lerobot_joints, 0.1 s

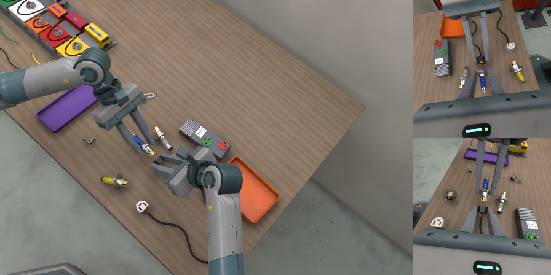R joints 35 34 -35 100 -100 77 -45, 604 -110 38, 9 70 -71, 99 -12 0, 29. L joints 51 17 -50 90 -106 85 -42, 612 -49 58, -7 -57 -82, -99 13 0, 33. Torso joints 751. Camera 269 -357 973, 45 18 -88, 53 -84 10
{"right_j1.pos": 35.0, "right_j2.pos": 34.1, "right_j3.pos": -34.5, "right_j4.pos": 100.4, "right_j5.pos": -100.3, "right_j6.pos": 76.8, "right_j7.pos": -44.6, "right_grip.pos": 23, "left_j1.pos": 51.1, "left_j2.pos": 16.5, "left_j3.pos": -50.2, "left_j4.pos": 90.0, "left_j5.pos": -106.4, "left_j6.pos": 85.0, "left_j7.pos": -41.7, "left_grip.pos": 26, "t1.pos": 751.4}

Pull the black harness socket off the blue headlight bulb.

{"right_j1.pos": 33.7, "right_j2.pos": 33.8, "right_j3.pos": -34.4, "right_j4.pos": 99.3, "right_j5.pos": -100.9, "right_j6.pos": 76.0, "right_j7.pos": -46.3, "right_grip.pos": 0, "left_j1.pos": 51.1, "left_j2.pos": 16.5, "left_j3.pos": -50.2, "left_j4.pos": 90.0, "left_j5.pos": -106.4, "left_j6.pos": 85.0, "left_j7.pos": -41.7, "left_grip.pos": 18, "t1.pos": 751.6}
